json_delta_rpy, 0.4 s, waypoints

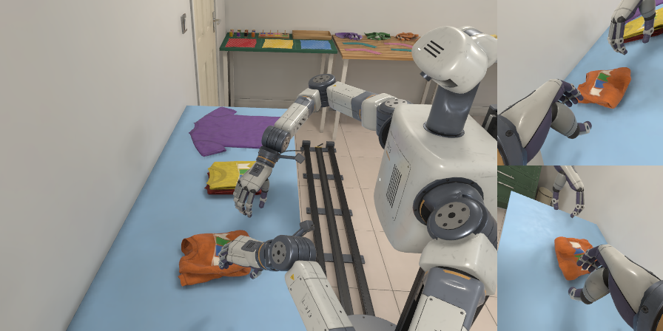R 456 -131 107, 4 15 -99, 59 80 15, 49, tips 15 15 124, 21 79 126, 4 79 125, -13 80 121, -28 81 109. L 473 106 118, 15 -18 -97, -81 54 -23, 49, tips 15 -15 124, 21 -78 125, 4 -79 125, -13 -79 122, -27 -81 110. Base. Camera 424 711 816, 5 -83 -55, -100 -7 1

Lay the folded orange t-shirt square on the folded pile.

{"right": {"position": {"x": -4.6, "y": 11.9, "z": -12.6}, "rotation": {"roll": 5.3, "pitch": -2.3, "yaw": -13.6}, "grip": 0.54, "thumb": {"thumb_x": 0.0, "thumb_y": -1.3, "thumb_z": 0.0}, "index": {"index_x": 0.0, "index_y": 0.7, "index_z": 0.0}, "middle": {"middle_x": 0.0, "middle_y": 1.6, "middle_z": 0.0}, "ring": {"ring_x": 0.0, "ring_y": 2.2, "ring_z": 0.0}, "little": {"little_x": 0.0, "little_y": 1.7, "little_z": 0.5}}, "left": {"position": {"x": -21.1, "y": -39.6, "z": -17.2}, "rotation": {"roll": -2.3, "pitch": -1.6, "yaw": 9.1}, "grip": 0.54, "thumb": {"thumb_x": 0.0, "thumb_y": 1.6, "thumb_z": 0.0}, "index": {"index_x": 0.0, "index_y": -2.4, "index_z": 0.0}, "middle": {"middle_x": 0.0, "middle_y": -0.3, "middle_z": 0.0}, "ring": {"ring_x": 0.0, "ring_y": -2.4, "ring_z": 0.0}, "little": {"little_x": -0.2, "little_y": -1.3, "little_z": 0.0}}}
